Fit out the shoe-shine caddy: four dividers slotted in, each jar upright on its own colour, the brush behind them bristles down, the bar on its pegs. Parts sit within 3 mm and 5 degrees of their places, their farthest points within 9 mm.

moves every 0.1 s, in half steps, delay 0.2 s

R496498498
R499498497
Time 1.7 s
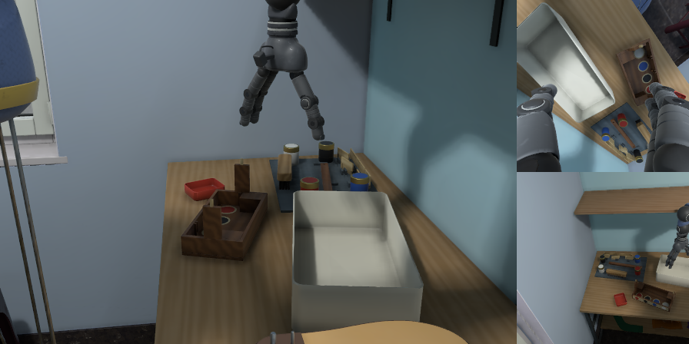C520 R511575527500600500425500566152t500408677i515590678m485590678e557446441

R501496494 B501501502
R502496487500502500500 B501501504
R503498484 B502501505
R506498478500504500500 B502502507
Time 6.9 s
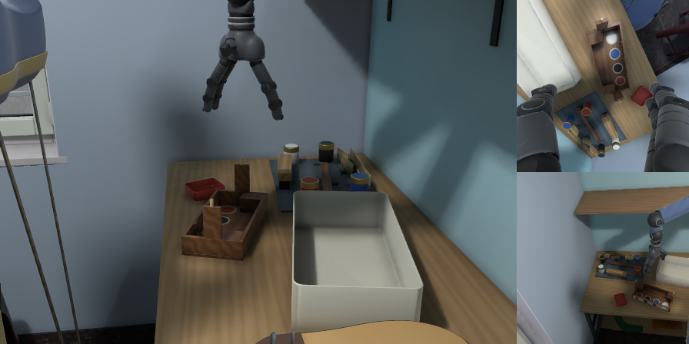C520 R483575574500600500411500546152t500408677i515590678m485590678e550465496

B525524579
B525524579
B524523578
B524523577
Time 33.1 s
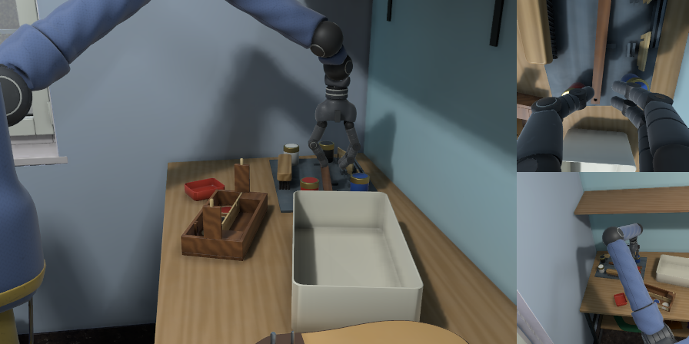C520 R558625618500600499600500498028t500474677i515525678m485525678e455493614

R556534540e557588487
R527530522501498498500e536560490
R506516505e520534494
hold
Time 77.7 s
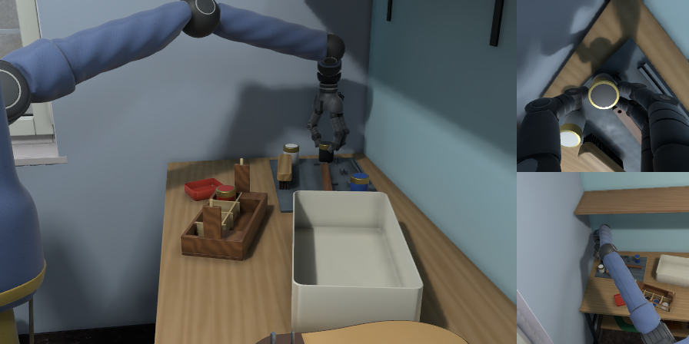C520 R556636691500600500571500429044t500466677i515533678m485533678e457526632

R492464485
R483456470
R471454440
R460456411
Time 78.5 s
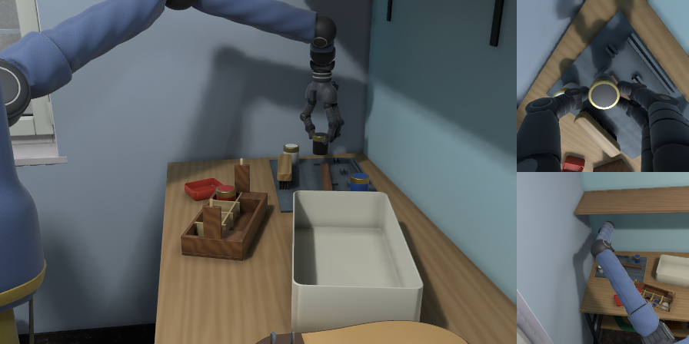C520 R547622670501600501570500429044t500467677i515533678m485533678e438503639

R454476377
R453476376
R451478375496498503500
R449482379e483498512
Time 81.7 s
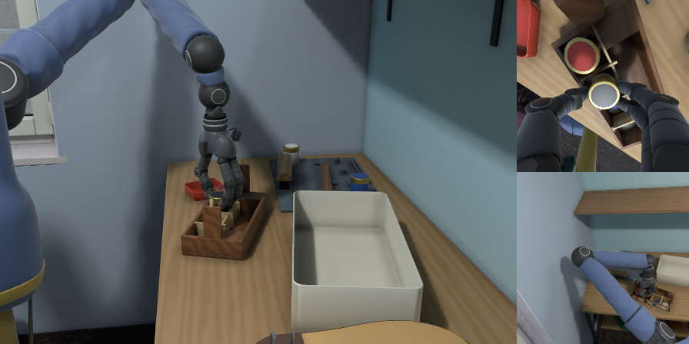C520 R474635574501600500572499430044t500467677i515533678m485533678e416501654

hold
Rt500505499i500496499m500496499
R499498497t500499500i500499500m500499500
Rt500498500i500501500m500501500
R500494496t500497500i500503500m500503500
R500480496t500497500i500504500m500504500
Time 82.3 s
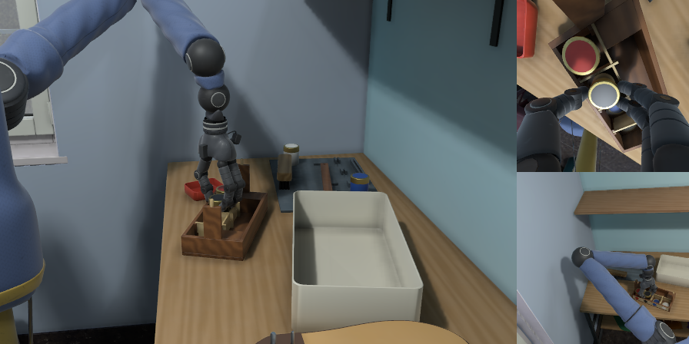C520 R473635574501600500572499430046t500465677i515534678m485533678e417501654

R503464499t500492500i500508500m500508500
R516442503t500489500i500510500m500510500
R536426508500502500500
R573430514500506500500m500505500e505486489
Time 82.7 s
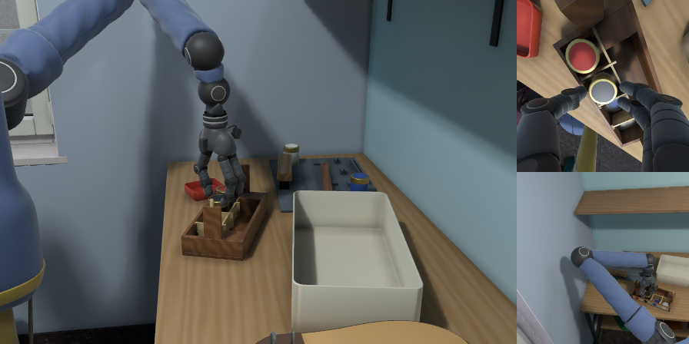C520 R475628575502600500572499430062t500457677i515541678m485541678e414498654

R605446521502510501500e536498480
R626466524502510501500
R634480526500510500500
R631490527500512500500
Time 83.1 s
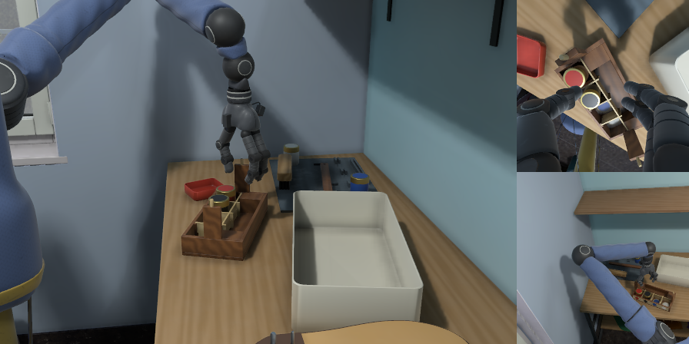C520 R496616579501600500567499426070t500452677i515545678m485545678e419496649

R630496528501512498500e576522461
R632504534502512496500e579532460
R630512539502510496500e580534456
R628516543501510498500e579536454
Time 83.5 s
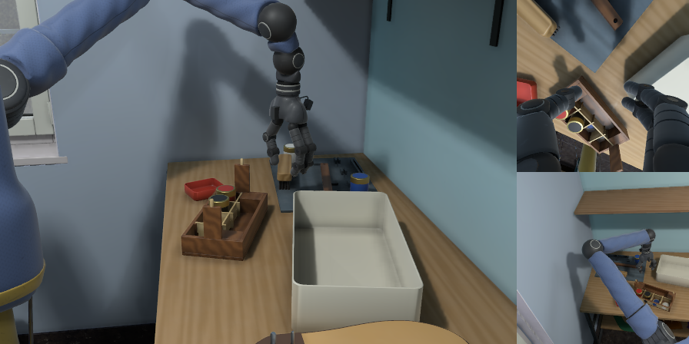C520 R525615586500600499561500421070t500452677i515546678m485545678e434499641

R623518549504512497500e579540451
R611522555504512497500
R601524559502510496500
R588526562502508496500
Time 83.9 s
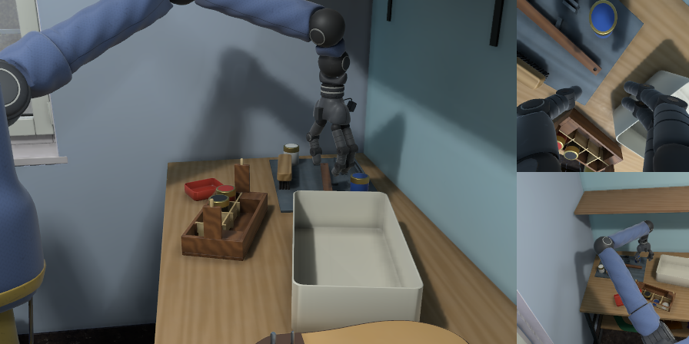C520 R552619596499600500554500416071t500452677i515546678m485546678e450506630

R577528567502508496500
R555528557
R530524539502504496500e531518472
R513514519e519504478
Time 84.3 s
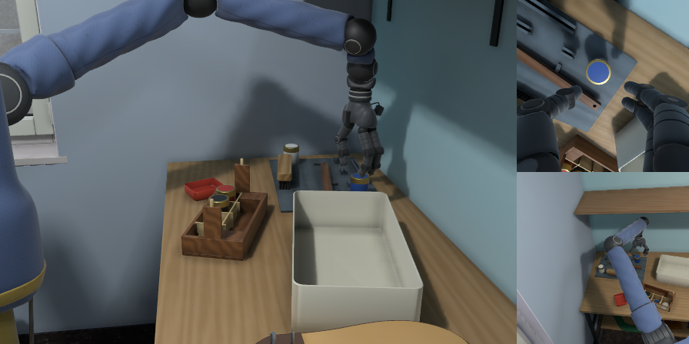C520 R569626609499600499549500413071t500452677i515546678m485546678e461514622

R501502507
hold
hold
hold
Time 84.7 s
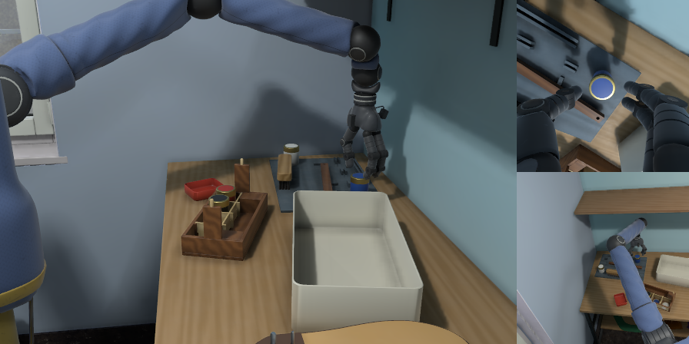C520 R571628612501600500548499412071t500452677i515546678m485546678e462512620

hold
hold
R496496500
hold
R496496500
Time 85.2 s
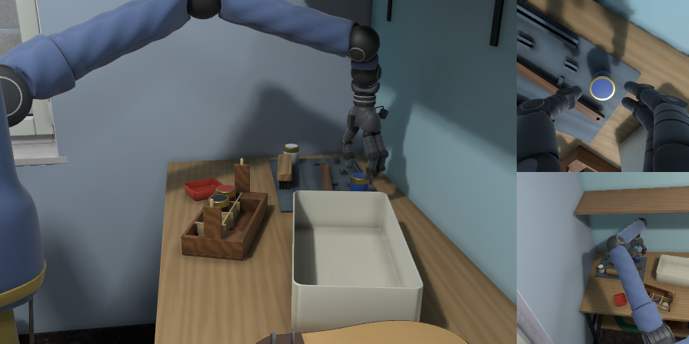C520 R571628612501600500548499412071t500452677i515546678m485546678e461512620

hold
hold
R496508498t500505500i500495500m500495500
R496520500
R497526501t500505500i500495500m500495500
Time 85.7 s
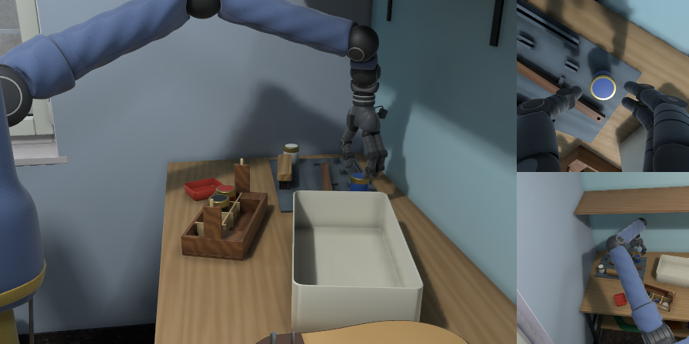C520 R570628612501600500548499412070t500452677i515545678m485545678e461513620

R497524501501500503500t500505500i500495500m500495500
R496518498t500505500i500495500m500495500
R497512496t500505500i500495500m500495500
R496504498t500505500i500495500m500495500
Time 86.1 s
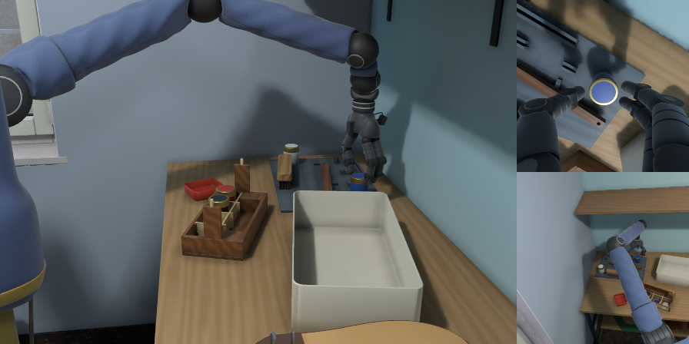C520 R570634613500600500548500412057t500459677i515539678m485539678e463516620

Rt500505500i500495500m500495500
Rt500505500i500495500m500495500
Rt500501500i500499500m500495500
Rt500502500i500499500m500499500
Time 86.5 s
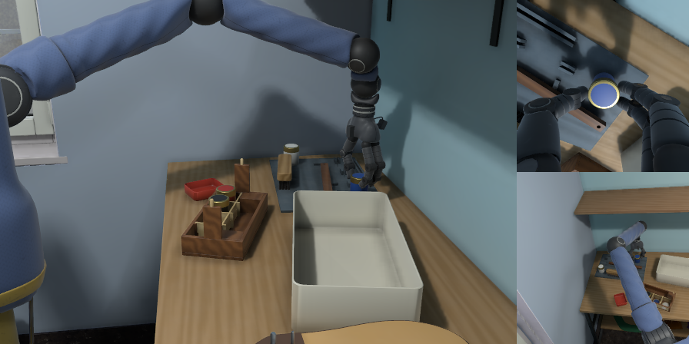C520 R570635612500600500548500412046t500465677i515534678m485533678e463516620

Rt500506498i500496499m500498499
Rt500510497i500493498m500495498
R498494499t500511497i500491498m500493498
R498484499
R495474497m500493499
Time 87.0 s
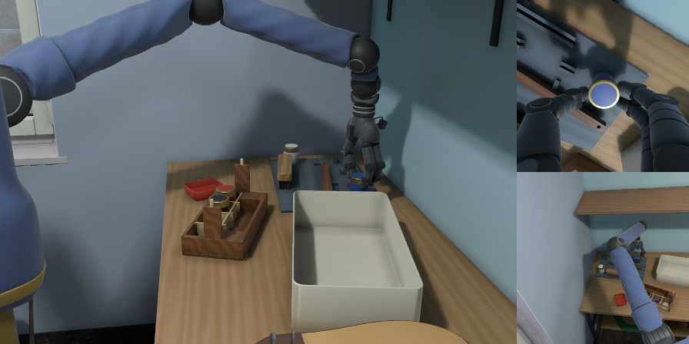C520 R570635612500600500548500412044t500466676i515533678m485532678e463516620

R483460490
R465450481
R437446466e457440515
R410448451500498500500e442430524
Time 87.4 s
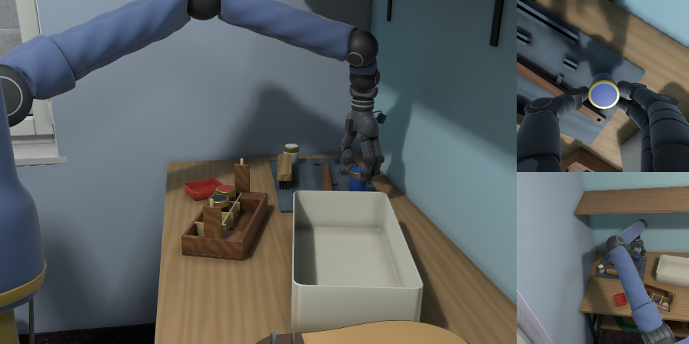C520 R567628611500600500548500412044t500466676i515533678m485532678e459510621

R393452441
R385460435
R383466434
R381470433
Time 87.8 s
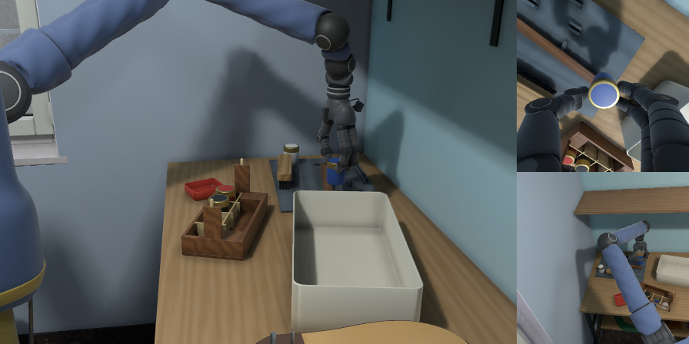C520 R545619599501600501549500413044t500466676i515533678m485532678e444495629

R381474433e444480535
R382476431
R382480431
R379484429
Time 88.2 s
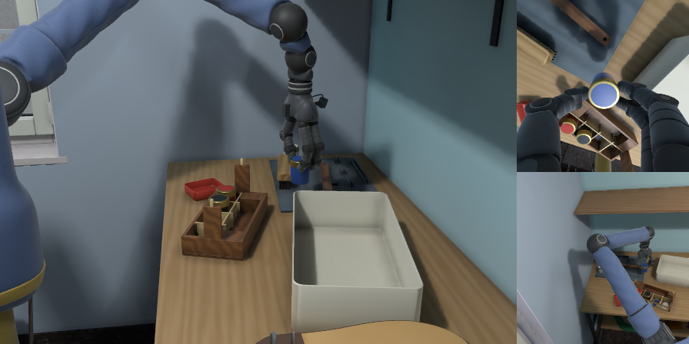C520 R519613585501600501549500413044t500466676i515533678m485532678e429488637

R379490429e462498524
R380496430499498502500e471506524
R382506431
R386516433
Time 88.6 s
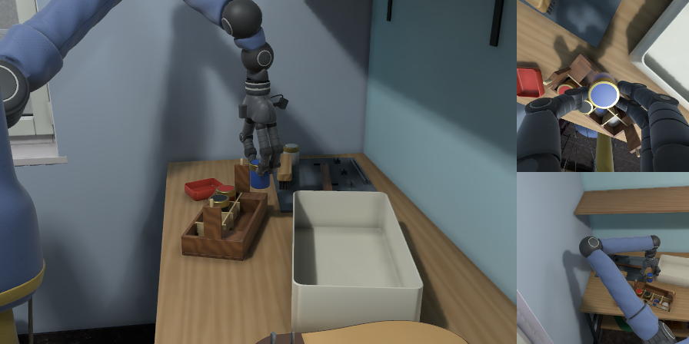C520 R493612571502600501549500413044t500466676i515533678m485532678e419485642

R402534440e509526513
R427548454e527552522
R457546473e530550516
R484532486
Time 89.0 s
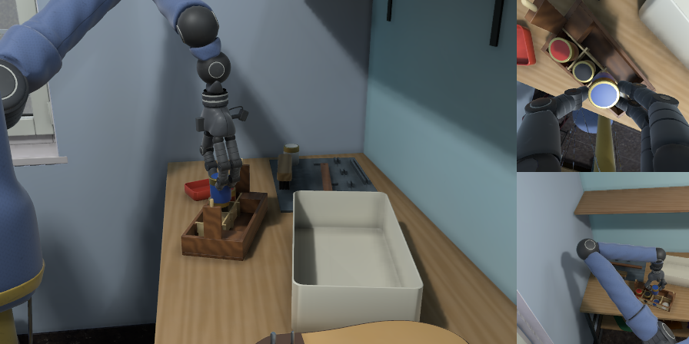C520 R472619559502600501550500413044t500466676i515533678m485532678e420490645

R494516493
hold
hold
hold
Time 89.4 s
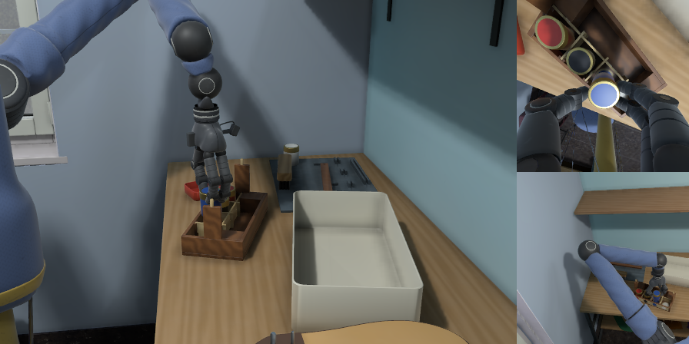C520 R469624558500600501550500413044t500466676i515533678m485532678e423494645

hold
hold
R502498496
hold
R502498496
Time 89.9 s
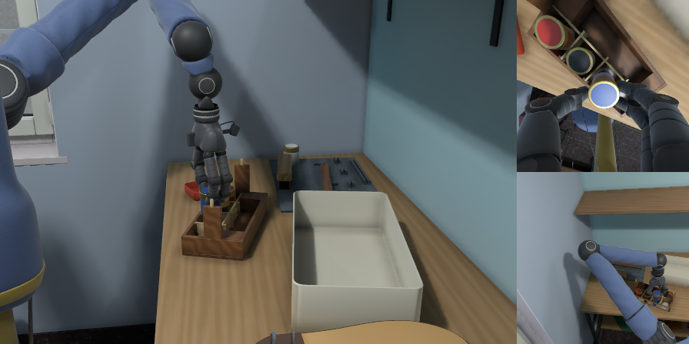C520 R470624558500600500550500413044t500466676i515533678m485532678e423494645

hold
hold
hold
R499506497497500501500
R497516496
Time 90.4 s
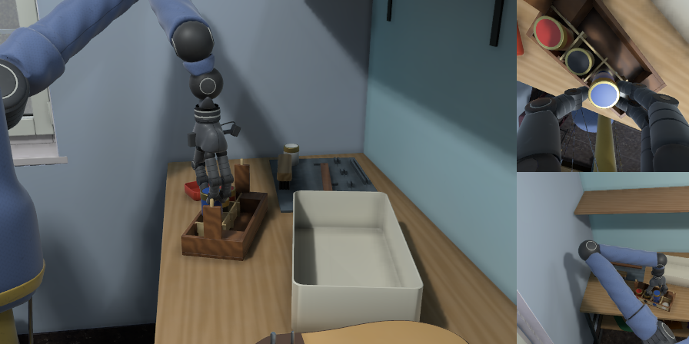C520 R470624557500600500550500413044t500466676i515533678m485532678e424494645

R498528499498500499500
R499538497
R499536497
R499528497
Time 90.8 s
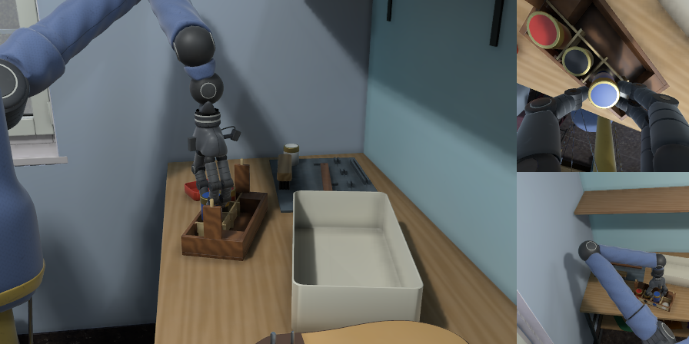C520 R470629557500600499550499413044t500466676i515533678m485532678e426497645

R499518497
R497510496
R499504497
hold
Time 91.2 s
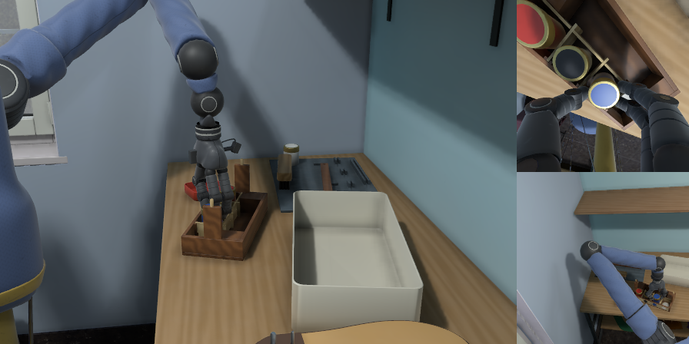C520 R470635557500600499550499413044t500466676i515533678m485532678e428499645

R499498497
hold
R499500497t500507499i500493499m500494499
Rt500502500i500498500m500498500
Rt500499500i500501500m500501500
Rt500498500i500502500m500502500
R499496497t500497500i500504500m500503500
